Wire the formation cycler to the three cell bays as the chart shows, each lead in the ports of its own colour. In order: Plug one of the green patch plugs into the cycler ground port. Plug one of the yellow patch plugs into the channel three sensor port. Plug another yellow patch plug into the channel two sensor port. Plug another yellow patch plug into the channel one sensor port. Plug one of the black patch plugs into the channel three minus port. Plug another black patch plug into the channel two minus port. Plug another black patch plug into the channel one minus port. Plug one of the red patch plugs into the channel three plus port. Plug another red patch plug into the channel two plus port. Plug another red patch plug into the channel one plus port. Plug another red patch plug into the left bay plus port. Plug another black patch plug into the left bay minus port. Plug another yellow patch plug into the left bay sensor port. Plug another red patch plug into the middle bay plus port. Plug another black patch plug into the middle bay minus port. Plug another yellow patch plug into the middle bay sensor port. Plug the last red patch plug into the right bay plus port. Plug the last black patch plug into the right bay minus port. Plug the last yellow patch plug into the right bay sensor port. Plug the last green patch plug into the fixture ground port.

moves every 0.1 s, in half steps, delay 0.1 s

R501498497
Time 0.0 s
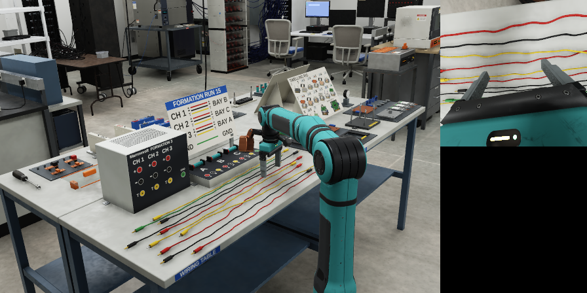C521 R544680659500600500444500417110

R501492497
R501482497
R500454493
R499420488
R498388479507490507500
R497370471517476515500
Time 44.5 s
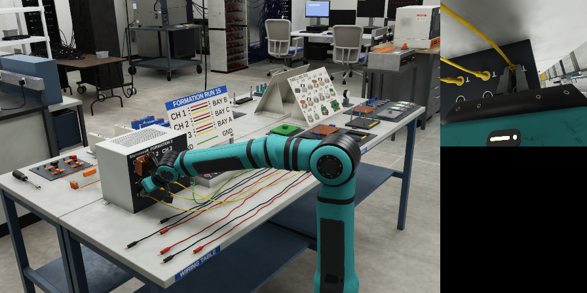C521 R422679619445567550433501426010

hold
R504496496500498503510
R504496496499500501509
R504496499500500500500
hold
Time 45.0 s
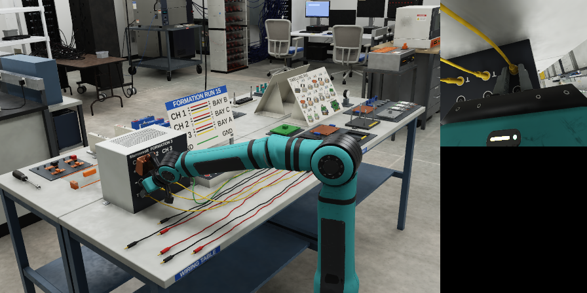C521 R422679619444566550433500426020

R503496497
R507490493
R521478484500498500500
R543458467500494500500
R556448458500486500500
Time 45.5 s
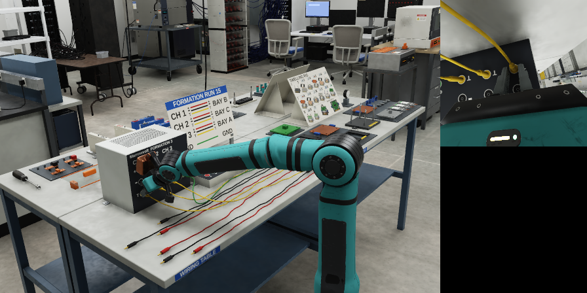C521 R423678618445566550433500426019

R553454461500472500500
R541470471500460500500
R531480479500454500500
R528484481498450501500
R527488483500448500500
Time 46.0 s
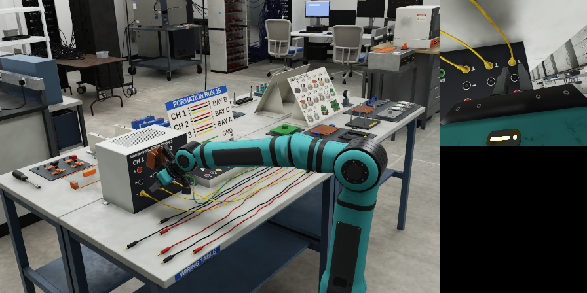C521 R433670610435566537451501413019

R526492484500446500500
R527494481500438500500
R528498482500430500500
R529504483498424500500
R529512484498422500500
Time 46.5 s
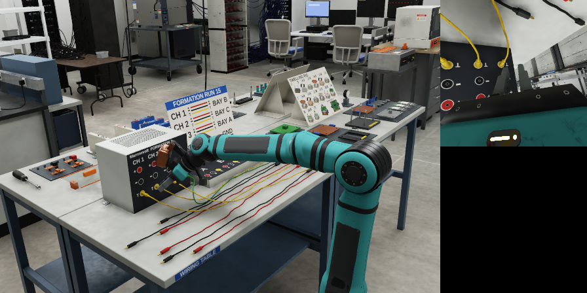C521 R439668606426567505494501400019

R527518486498420500500
R527526487500420500500
R524538489499422497500
R524548491499426497500
R519562493499444497500
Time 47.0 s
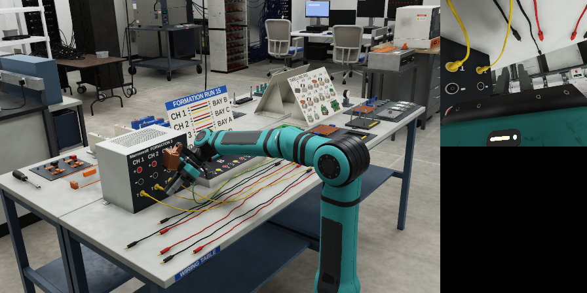C521 R445673603436566462552501415019

R514568495498466499500
R510556495
R506534497
R503514497
hold
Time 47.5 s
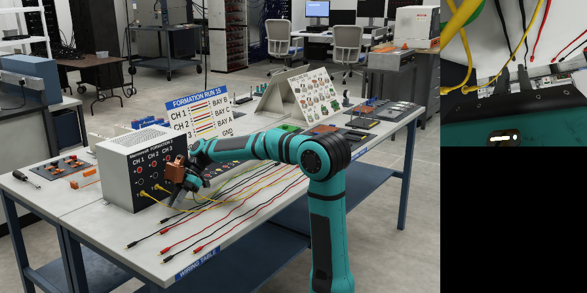C521 R448685603448566446572500431019

hold
hold
R495500491
R488504484
R477512472500502500500
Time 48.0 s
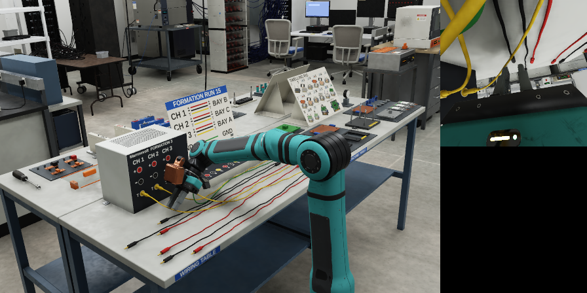C521 R447687602449566446573500431019

R470522465500504500500
R472532468
R482538476
R493532487
R499520493
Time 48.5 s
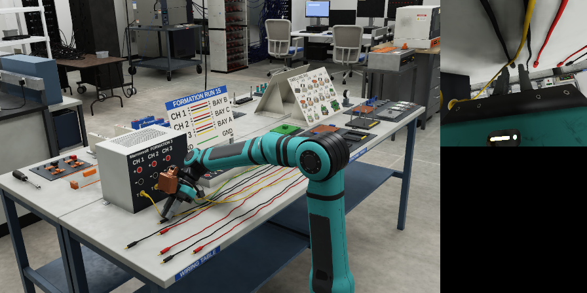C521 R442693596448566447571500430020

R501510496
R501504496501500499480
hold
hold
hold
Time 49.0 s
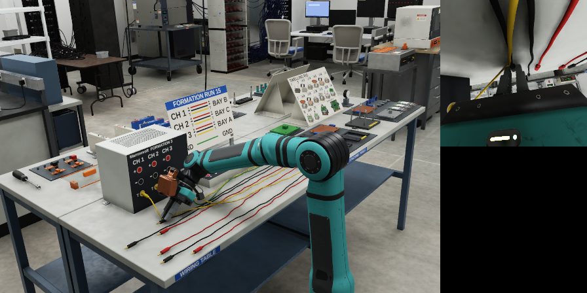C521 R441694596447567448571501429011

hold
R504494496
R506480497
R510444504499500499500
R517410517499506499500
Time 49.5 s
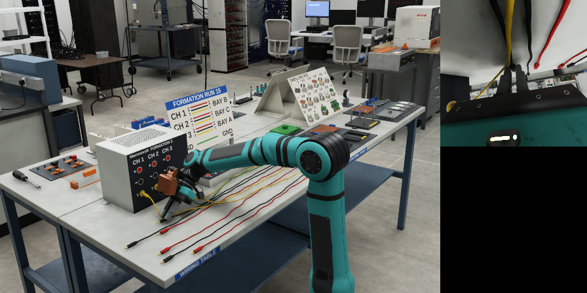C521 R442693596448567447571500430011

R531394531500528500500
R541402541500552500500
R547420543500570500500
R546438545502580501500
R543454549502584501500
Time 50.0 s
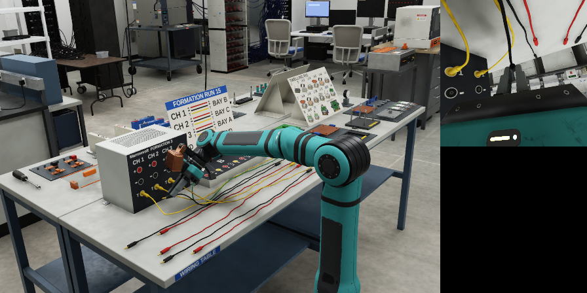C521 R449672604434567466545499411011

R541464552502586501500
R534472555502586501500
R528478557502584500500
R520484556502580500500
R513488553502574500500
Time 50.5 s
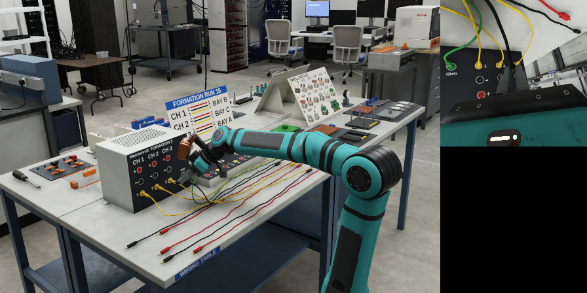C521 R457666616427567513481499402011

R502494557502570500500
R493498567503566501500
R481504577503556501500
R468508580503536501500
R463510574
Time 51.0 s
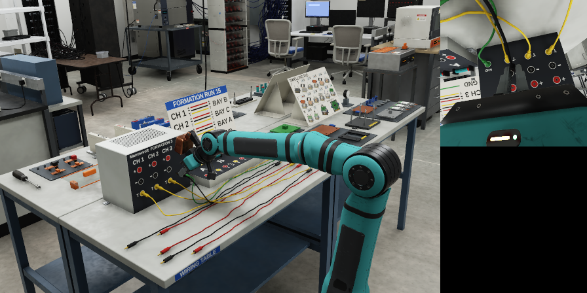C521 R457665629441567545439499421011

R470508552
R483504526
hold
hold
hold
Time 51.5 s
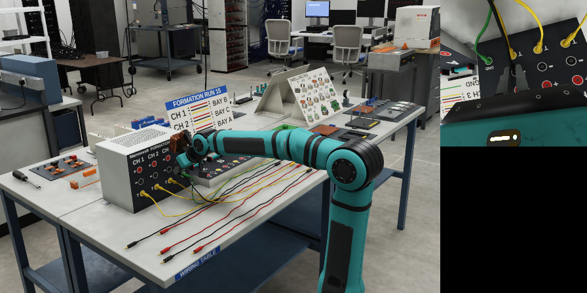C521 R451667640445567549433500425011

R500496500
R497494503501498501500
R496494504503494503500
R494494505
R492496507
